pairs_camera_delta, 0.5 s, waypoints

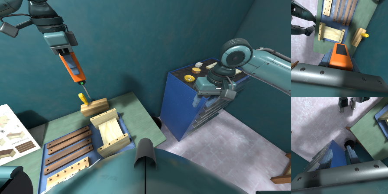R 237 29 408, 0 70 71, -100 0 0, 46. L -268 -108 367, -1 71 71, -56 -59 58, 42. Base. Head 0 45. Camera 644, 0 -71 -71

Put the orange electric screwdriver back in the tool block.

R: position x=-1 y=+0 z=+0 rotation rx=+0.0 ry=-0.1 rz=-0.3 | L: position x=-1 y=-1 z=+0 rotation rx=+0.1 ry=-0.3 rz=-0.4 grip=-10 | base forward=+3 left=-4 turn_left=-3.3
